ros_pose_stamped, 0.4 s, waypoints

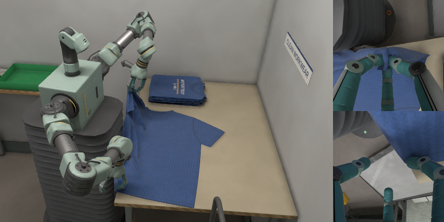R 264 -242 834, -24 -4 -97, 62 -78 -12, 67, tips 0 -41 146, 36 21 146, -36 21 146. L 224 232 1036, -30 -5 -95, -47 88 11, 4, tips 0 6 147, 10 -8 147, -8 -7 147. Base. Camera 680 -1142 1936, -16 80 -58, 97 22 4
right_pose: {position: {x: 0.2640, y: -0.2423, z: 0.8335}, orientation: {x: -0.935, y: -0.333, z: 0.121, w: 0.023}}
right_gripper: {position: 0.0674}
right_thumb: {thumb_x: 0.0000, thumb_y: -0.0415, thumb_z: 0.1464}
right_index: {index_x: 0.0361, index_y: 0.0209, index_z: 0.1463}
right_middle: {middle_x: -0.0363, middle_y: 0.0210, middle_z: 0.1460}
left_pose: {position: {x: 0.2237, y: 0.2321, z: 1.0355}, orientation: {x: 0.248, y: -0.956, z: -0.016, w: 0.155}}
left_gripper: {position: 0.0036}
left_thumb: {thumb_x: 0.0000, thumb_y: 0.0056, thumb_z: 0.1472}
left_index: {index_x: 0.0099, index_y: -0.0079, index_z: 0.1470}
left_middle: {middle_x: -0.0082, middle_y: -0.0074, middle_z: 0.1471}
base: {forward: 0.0000, left: 0.0000, turn_left: 0.000}

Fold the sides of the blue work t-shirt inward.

right_pose: {position: {x: 0.2698, y: -0.2576, z: 0.8512}, orientation: {x: -0.937, y: -0.334, z: 0.103, w: 0.019}}
right_gripper: {position: 0.0673}
right_thumb: {thumb_x: 0.0000, thumb_y: -0.0420, thumb_z: 0.1465}
right_index: {index_x: 0.0361, index_y: 0.0212, index_z: 0.1464}
right_middle: {middle_x: -0.0363, middle_y: 0.0209, middle_z: 0.1461}
left_pose: {position: {x: 0.2237, y: 0.2321, z: 1.0356}, orientation: {x: 0.248, y: -0.956, z: -0.016, w: 0.155}}
left_gripper: {position: 0.0332}
left_thumb: {thumb_x: 0.0000, thumb_y: -0.0226, thumb_z: 0.1273}
left_index: {index_x: -0.0214, index_y: 0.0126, index_z: 0.1190}
left_middle: {middle_x: 0.0229, middle_y: 0.0133, middle_z: 0.1187}
base: {forward: 0.0002, left: 0.0000, turn_left: 0.000}
